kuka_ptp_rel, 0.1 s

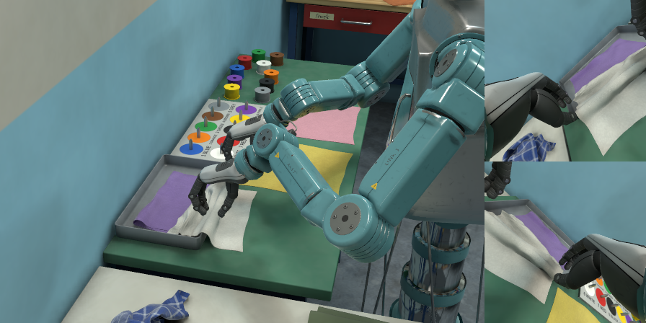R joints 33 16 -57 105 -6 -85 61, 474 -58 90, 13 -1 -99, 99 -5 13, 20, tips 15 29 124, 21 64 126, 4 64 126. L joints 36 34 -56 109 8 -72 57, 494 144 93, 13 0 -99, -99 5 -13, 21, tips 15 -29 125, 21 -64 125, 4 -65 125. Torso joints 390. Base. Camera 229 1361 917, 15 -86 -49, -98 -18 2

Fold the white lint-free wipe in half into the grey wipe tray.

R: PTP_REL {A1 -0.81, A2 0.40, A3 -0.36, A4 0.84, A5 -0.63, A6 -0.13, A7 0.44}
R: GRIP(20.6)
L: PTP_REL {A1 -1.00, A2 0.70, A3 -0.46, A4 1.46, A5 -0.95, A6 -0.31, A7 0.94}
L: GRIP(20.8)
